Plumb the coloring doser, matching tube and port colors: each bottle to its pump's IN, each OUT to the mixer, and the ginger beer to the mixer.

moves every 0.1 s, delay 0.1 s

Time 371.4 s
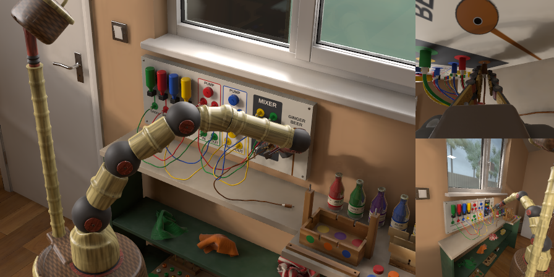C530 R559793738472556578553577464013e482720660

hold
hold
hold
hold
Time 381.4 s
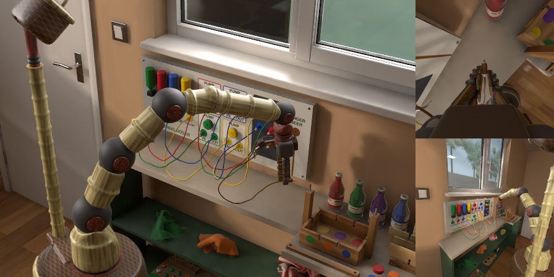C530 R572804706510599506515505401013e468709664

R497473506502482494500
R498474506502482495500
R498474506502482495500
R498474506503482495500
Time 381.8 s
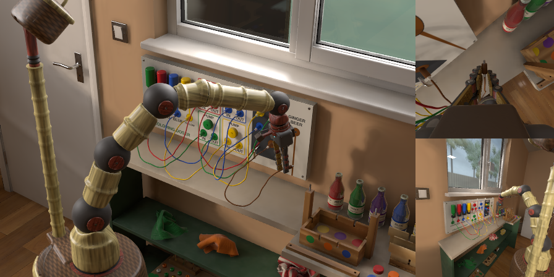C530 R571793709516598513541505409013e463705662

R497473505503482494500
R497474505502482494500
R497474506502482494500
R498475507502482495500
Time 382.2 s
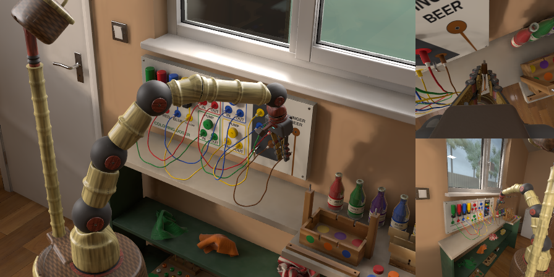C530 R570782712520596521565504424013e459702660

R501477511502483495500
R504482514502485495500
R507493516501490497500
R508501516
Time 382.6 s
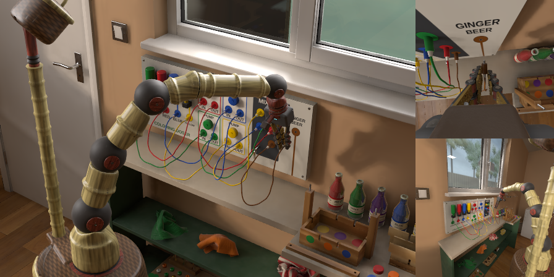C530 R572774717520594529581500441013e460702661

R506503510
hold
R498496499501500499500
hold
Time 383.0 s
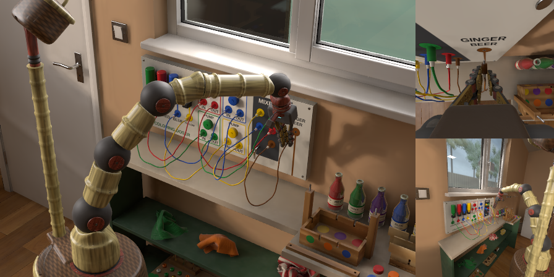C530 R574776721520594529582500443013e462703662

hold
hold
hold
R500499499
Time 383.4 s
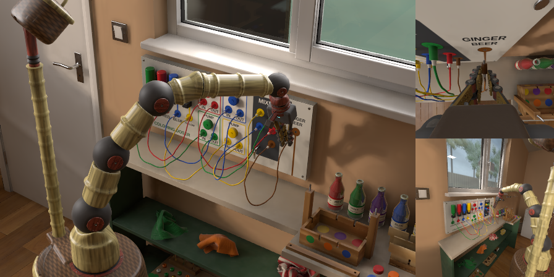C530 R574775721520593529582500443013e462703662

hold
hold
R499499499
hold
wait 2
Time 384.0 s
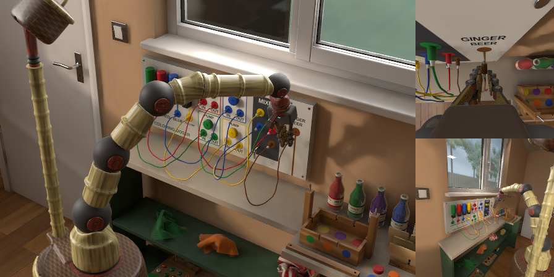C530 R574776720520593529582500443013e462703662

R502498503
R506498507500499500500
R507497509
R505495509
R503494507
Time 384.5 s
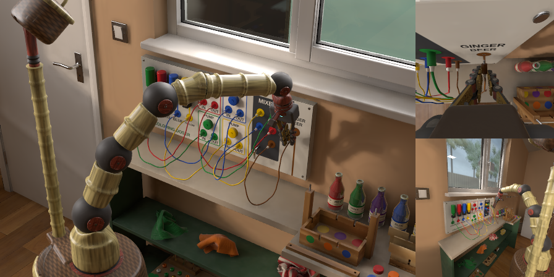C530 R577776724520594529583500444013e465706664

R502495505
R502497503
R503496502501500499500
R502495502503500498500
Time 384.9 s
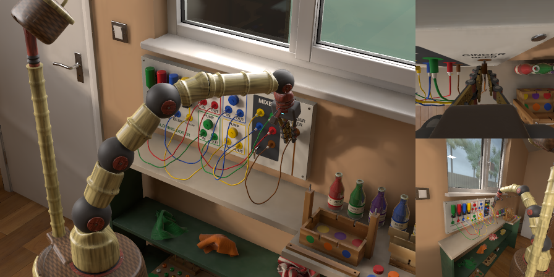C530 R578774725520594529583500444013e467707665

R500493501505501497500
R499490501506501496500
R499487501506500495500
R499487501506500495500
